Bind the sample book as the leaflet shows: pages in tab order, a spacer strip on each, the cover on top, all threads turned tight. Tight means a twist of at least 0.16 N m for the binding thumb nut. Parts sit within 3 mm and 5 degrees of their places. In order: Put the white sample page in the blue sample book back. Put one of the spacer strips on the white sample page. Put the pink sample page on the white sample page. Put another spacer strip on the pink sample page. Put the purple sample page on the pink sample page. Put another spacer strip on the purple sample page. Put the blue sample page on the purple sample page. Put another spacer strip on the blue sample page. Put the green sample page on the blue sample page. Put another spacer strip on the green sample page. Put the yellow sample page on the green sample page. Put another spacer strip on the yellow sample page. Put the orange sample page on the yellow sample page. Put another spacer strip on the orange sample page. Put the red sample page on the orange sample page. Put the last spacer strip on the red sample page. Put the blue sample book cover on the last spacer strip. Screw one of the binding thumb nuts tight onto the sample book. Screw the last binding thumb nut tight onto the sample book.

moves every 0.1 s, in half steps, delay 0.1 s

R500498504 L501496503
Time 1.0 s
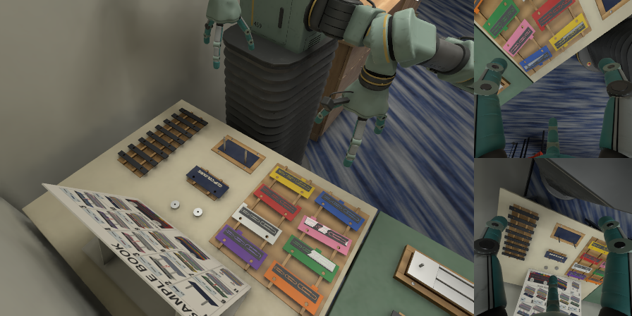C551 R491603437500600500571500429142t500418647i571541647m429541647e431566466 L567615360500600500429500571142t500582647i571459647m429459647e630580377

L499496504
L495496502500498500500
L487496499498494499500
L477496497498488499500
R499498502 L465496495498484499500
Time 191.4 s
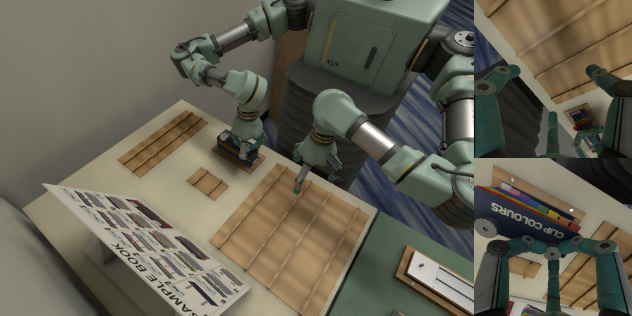C551 R508663389500600499566500425020t500482631i515508632m485510632e463614442 L551652359500600500438500421110t500563647i555469647m445468647e599597308

R501496503500594500500t500501499i498499499m502498499
R501494503500542500500t500499500i501500500m499500500
R501494503500468500500t500498500i502501500m498501500
R502496501500410500500t500497500i503502500m497501500
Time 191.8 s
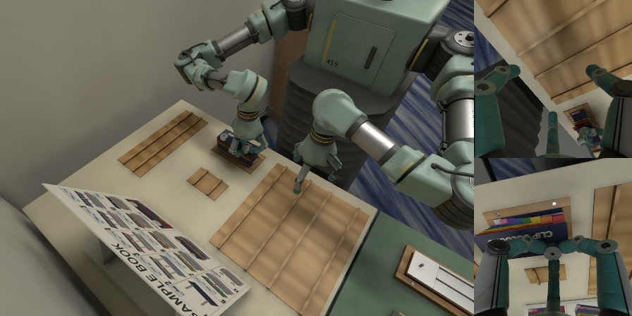C551 R508662389500600500522500403022t500481632i517509632m484511632e465619442 L550652359500600500438500421110t500563647i555469647m445468647e599597308

R502496501499374502500t500497500
R502498501499364502500
R502498501500362500500i501501500m498501500
R502498501500362500500i501501500m498500500
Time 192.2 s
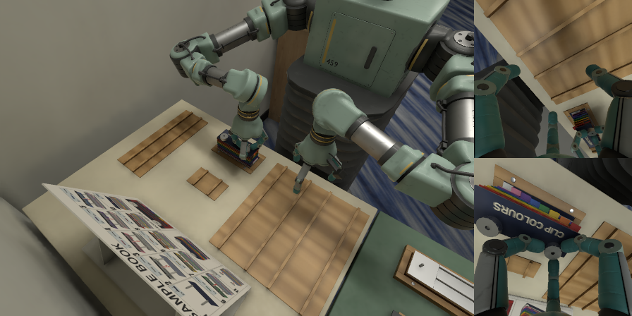C551 R508662389499600499581500441028t500478632i519511632m482512632e463613442 L550652359500600500438500421110t500563647i555469647m445468647e599597308

R502496501500362500500
R502496501500362500500
R501496503500360500500t500499501
R502498501500360500500
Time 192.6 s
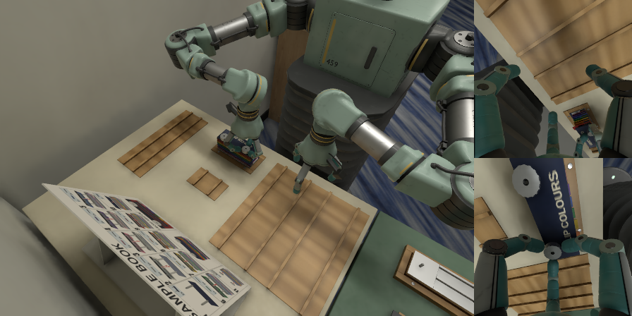C551 R508662389500600499598500520030t500477632i520511632m480512632e461605441 L550652359500600500438500421110t500563647i555469647m445468647e599597308

R502498501499360502500
R502498501499362502500
R502496501500362500500
R502496501500362500500
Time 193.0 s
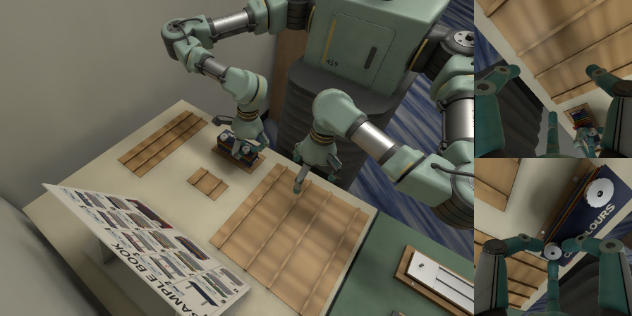C551 R508662389500600499550500586030t500476633i520511632m480512632e459597440 L550652359500600500438500421110t500563647i555469647m446468647e599597308

R502496501500362500500
R502496501499362502500
R501498503500360500500
R501498503500360500500
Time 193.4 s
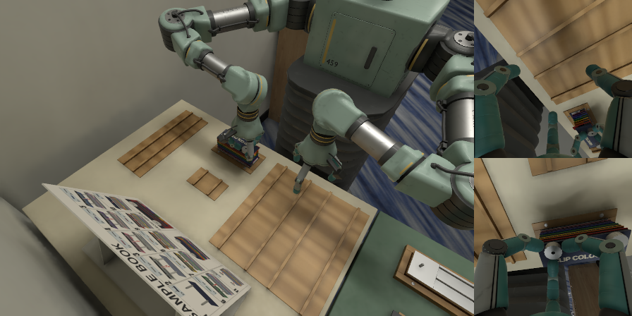C551 R508662389500600500470500595030t500476633i520511632m480512632e459589438 L550652359500600500438500421110t500563647i555469647m445468647e599597308

R501498503500360500500
R502496501500362500500
R502496501499362502500
R502496501499362502500
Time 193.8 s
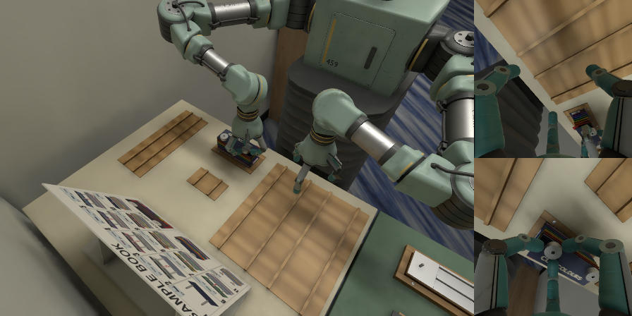C551 R508662389500600500409500541030t500476633i520512632m480512632e460581436 L550652359500600500438500421110t500563647i555469647m446468647e599597308

R502498501500362500500
R502498501500360500500
R502498501500360500500e511456483
R502498501500368500500
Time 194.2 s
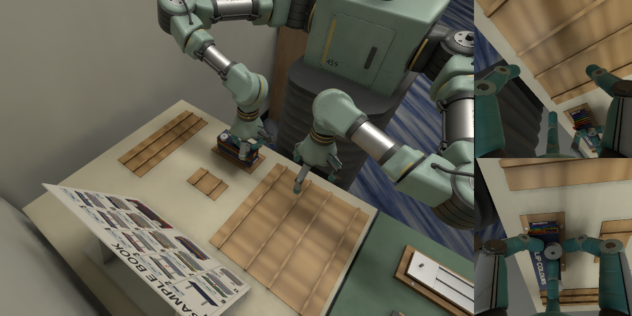C551 R508662389500600500408500460030t500476633i520512632m480512632e461574433 L550652359500600500438500421110t500563647i555469647m446468647e599597308

R502496501500408500500
hold
R501498503500486500500
hold
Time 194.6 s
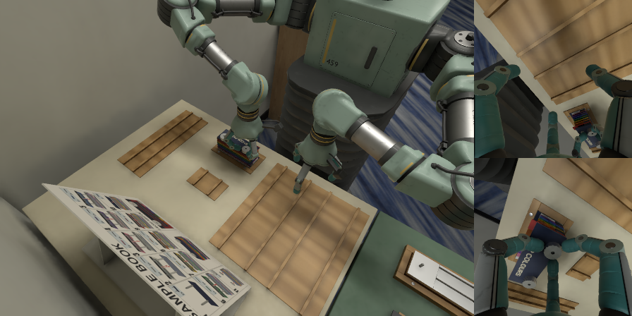C551 R508662389500600500439500420030t500476633i520512632m480512632e463569431 L551652359500600500438500421110t500563647i555469647m445468647e599597308

hold
Rt500505500i497498500m503498500
R504500501499508502500i496498500m504498500
R504500501500546500500t500505500m504498500
R504500501500590500500t500504500i496498500m504498500
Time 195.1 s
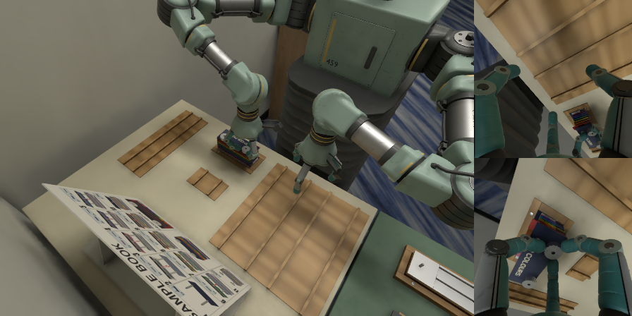C551 R508662389500600500439500421025t500480633i518510632m482510632e463569431 L550652359500600500438500421110t500563647i555469647m445468647e599597308

R502498501500624500500t500499500i498499500m500499500
R500498500500636500500t500502498i495497497m505496497
R500498500500640500500t500506495i490495493m510493493
R501498503500640500500t500510493i486493490m514492490
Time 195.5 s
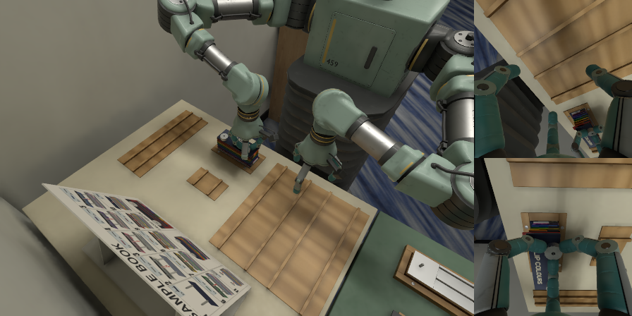C551 R508662389500600500404500471022t500481633i516509633m483510633e461574433 L550652359500600500438500421110t500563647i555469647m446468647e599597308

R501498503500640500500i487494491
R501498503500640500500
R501498503500640500500
R501498503498632499500t500509495
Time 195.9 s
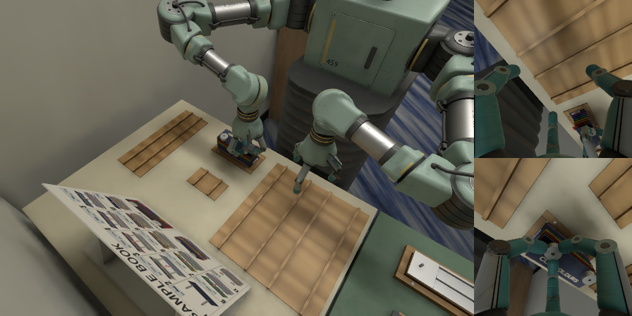C551 R508663389500600500415500552020t500482632i516508632m485509632e460582435 L550652359500600500438500421110t500563647i555469647m445468647e599597308

R501496503498592499500e498524510
R504496501500548500500
hold
R504498501500502500500t500506496i490497494m508494494
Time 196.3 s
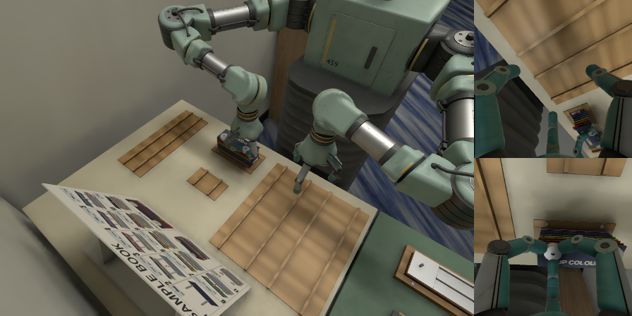C551 R508663389500600500460500592020t500482632i516508632m485509632e459587437 L550652359500600500438500421110t500563647i555469647m445468647e599597308

Rt500505497
R501498503498502499500
R501496503500516500500
R502496501500534500500
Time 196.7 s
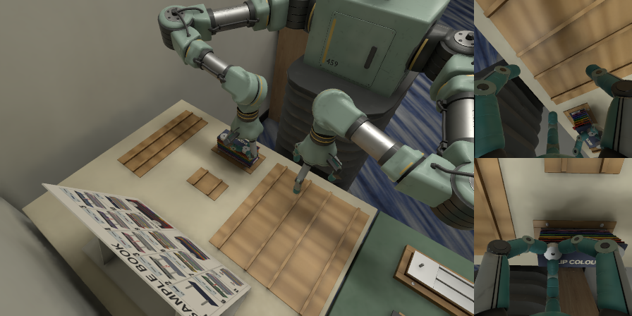C551 R508663389500600500461500592020t500482632i516508632m484509632e459587437 L550652359500600500438500421110t500563647i555469647m446468647e599597308

R502498501500558500500
R502498501500578500500
R502496501500592500500
R504496501500596500500
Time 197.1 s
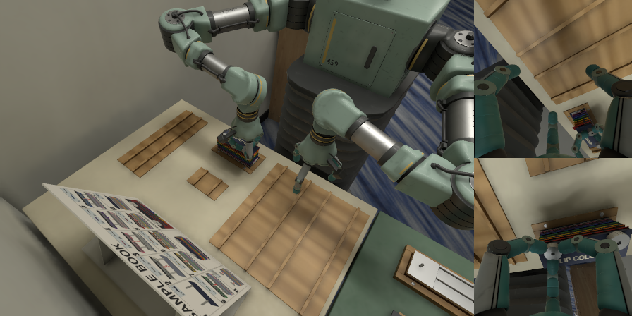C551 R508663389501600500489500599020t500482632i516508632m484509632e459590438 L550652359500600500438500421110t500563647i555469647m445468647e599597308

R504496501498596499500
R504496501498596499500
R502498501500596500500
R502498501500596500500
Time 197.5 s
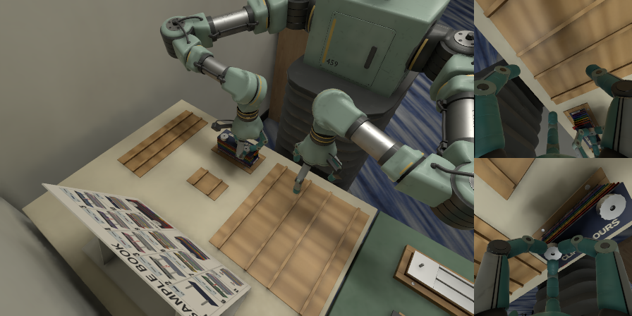C551 R508663389501600499546500589020t500482632i516508632m484509632e459596440 L550652359500600500438500421110t500563647i555469647m445468647e599597308

R502498501500596500500i490499495
R504496501500596500500t500506496i488500494m509493493
R502496501500596500500t500507496i486500493m509491492
R502496501500594500500t500508495i485500492m510489491
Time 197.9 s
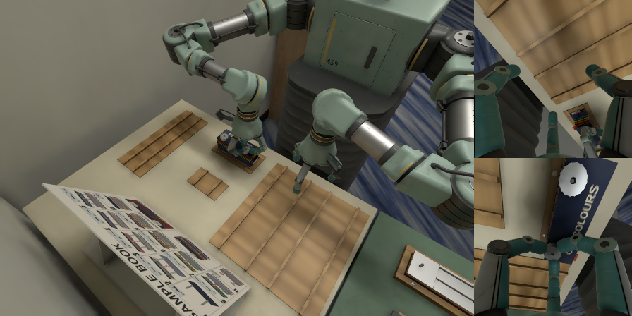C551 R508663389500600499587500550020t500482632i517505631m485511632e460601441 L550652359500600500438500421110t500563647i555469647m445468647e599597309

R502498501500494500500i484500491m510487490
hold
Rm509485490
hold
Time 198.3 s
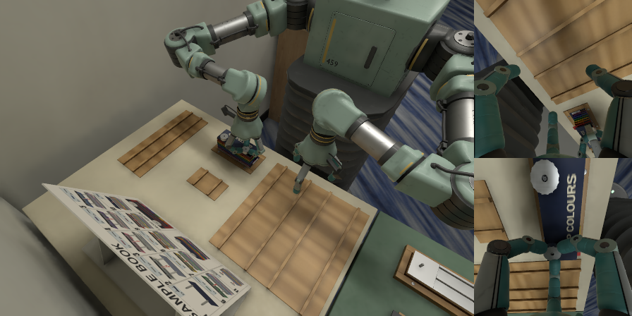C551 R508663389500600499593500536020t500482632i515507631m485511632e460603441 L550652359500600500438500421110t500563647i555469647m445468647e599597309

hold
R503496499500514500500
R503496499500526500500t500509495i487498493
R502496501500526500500
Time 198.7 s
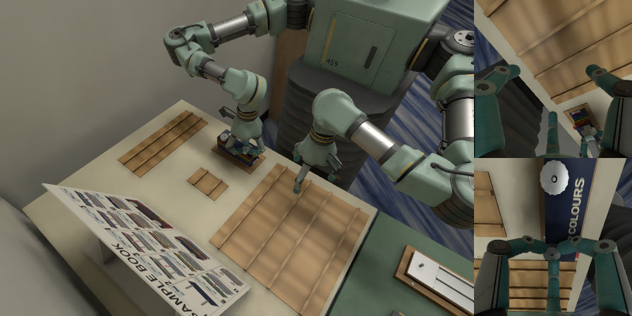C551 R508663389501600499593500536020t500482632i515507631m485511632e460603441 L550652359500600500438500421110t500563647i555469647m445468647e599597308

hold
hold
Ri487499492m510485489
hold
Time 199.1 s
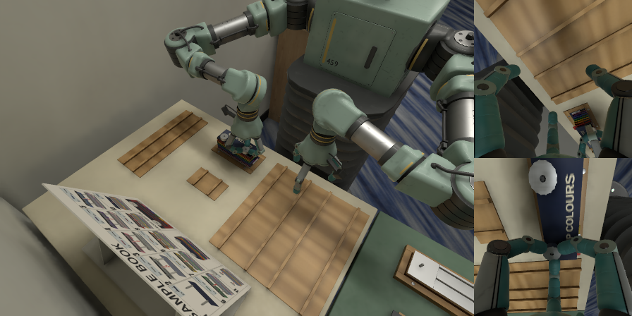C551 R508663389501600499596500528020t500482632i514508631m485511632e460604442 L550652359500600500438500421110t500563647i555469647m445468647e599597308

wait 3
Rm509484489
hold
hold
R499494502t500505498i494499497m506493495
R499490502t500501500i500499500m501500500
R499472502t500498500i501501500m499501500
R501450503t500497500i502501500m497501500
R494420504t500496499i503502499m496501499
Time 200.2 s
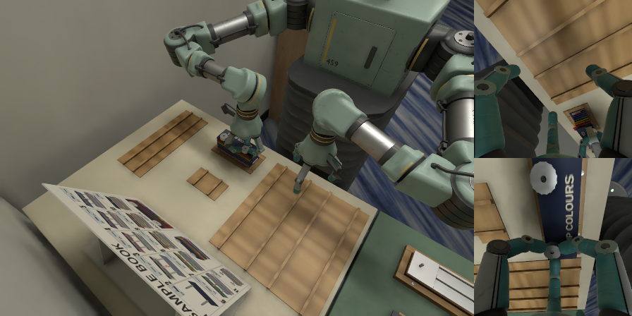C551 R507660389501600499596500528022t500481632i515509632m485512633e460603442 L550652359500600500438500421110t500563647i555469647m446468647e599597308

R485402511t500493500i507504500m493502500
R463402522i507503501
R442416537
R418444549i503501501m498500500
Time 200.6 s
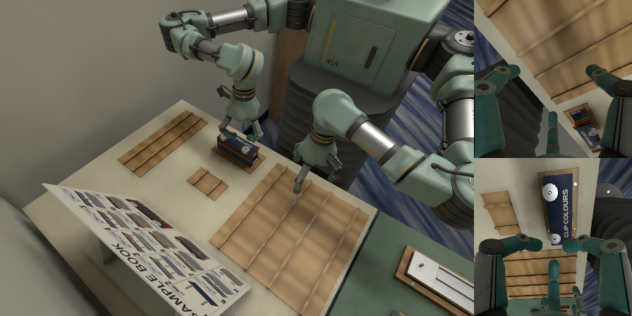C551 R503645391500600499596500528035t500474632i521513632m478514632e458593444 L551652359500600500438500421110t500563647i555469647m445468647e599597308

R402466558
R391486562
R389494563
R392496560m499500500
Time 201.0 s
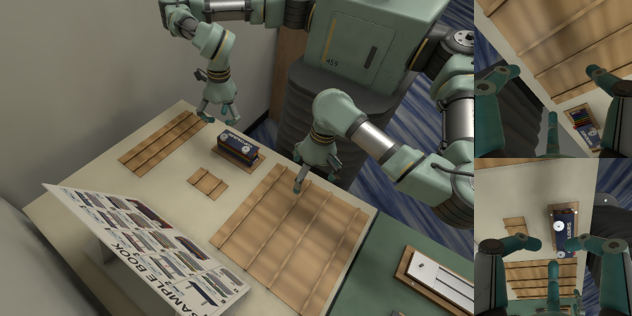C551 R486639401501600499596499528037t500473632i523513632m477514632e455587462 L550652359500600500438500421110t500563647i555469647m445468647e599597308

R400496557
R421496546
R444498534
R471498519
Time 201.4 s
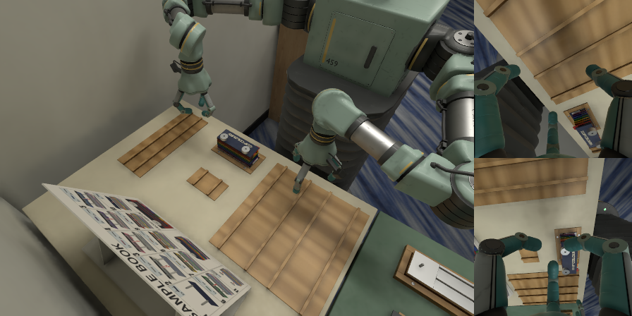C551 R469639410501600499596499528038t500473632i523513632m477514632e456585479 L550652359500600500438500421110t500563647i555469647m445468647e599597308

hold
R499496502
R503496499
hold
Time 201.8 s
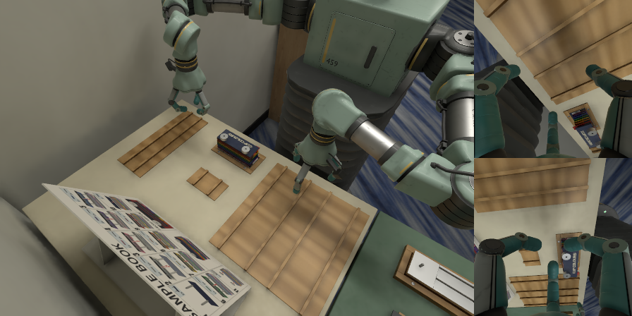C551 R466639412501600499596500528038t500473632i523513632m476514632e457584482 L550652359500600500438500421110t500563647i555469647m446468647e599597308

hold
hold
R504498500
hold
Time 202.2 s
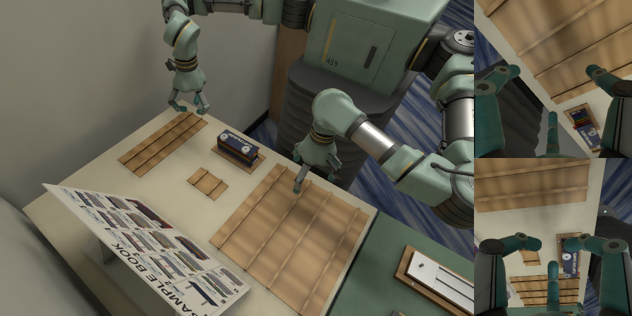C551 R466639412501600499596500528038t500473632i523513632m476514632e457584482 L550652359500600500438500421110t500563647i555469647m445468647e599597308

hold
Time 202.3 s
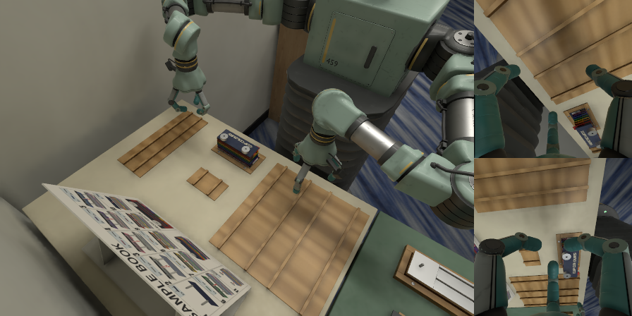C551 R466639412501600499596500528038t500473632i523513632m476514632e457584482 L550652359500600500438500421110t500563647i555469647m445468647e599597308

R504496500
hold
hold
hold
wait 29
done
